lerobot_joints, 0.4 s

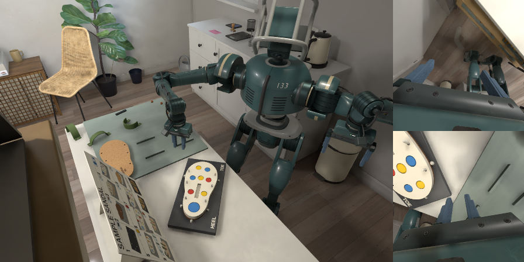R joints 70 61 -67 118 83 -98 40, 398 -261 111, 1 0 -100, 25 -97 0, 29. L joints 105 90 -72 135 114 -112 49, 258 343 252, 0 0 -100, 0 -100 0, 110. Torso joints 352. Base. Camera 1044 278 876, -64 -44 -63, -55 83 -2
{"right_j1.pos": 69.6, "right_j2.pos": 61.0, "right_j3.pos": -67.2, "right_j4.pos": 118.1, "right_j5.pos": 83.1, "right_j6.pos": -98.5, "right_j7.pos": 39.9, "right_grip.pos": 27, "left_j1.pos": 104.6, "left_j2.pos": 90.2, "left_j3.pos": -71.9, "left_j4.pos": 134.8, "left_j5.pos": 114.1, "left_j6.pos": -112.5, "left_j7.pos": 49.5, "left_grip.pos": 100, "t1.pos": 351.7, "forward.pos": 0.0, "left.pos": 0.0, "turn_left.pos": 0.0}

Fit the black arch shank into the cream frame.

{"right_j1.pos": 65.5, "right_j2.pos": 79.2, "right_j3.pos": -64.0, "right_j4.pos": 118.5, "right_j5.pos": 86.8, "right_j6.pos": -93.8, "right_j7.pos": 29.5, "right_grip.pos": 27, "left_j1.pos": 104.6, "left_j2.pos": 90.2, "left_j3.pos": -71.9, "left_j4.pos": 134.8, "left_j5.pos": 114.1, "left_j6.pos": -112.5, "left_j7.pos": 49.5, "left_grip.pos": 100, "t1.pos": 351.7, "forward.pos": -0.1, "left.pos": -0.2, "turn_left.pos": 0.0}
